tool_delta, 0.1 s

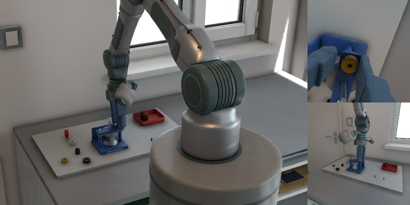R -109 870 1654, 6 99 -12, 44 -14 -89, 32. Base. Camera 977, 1 43 90, 100 -1 0

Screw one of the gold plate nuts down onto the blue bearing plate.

R499499500500498511481 B500500500
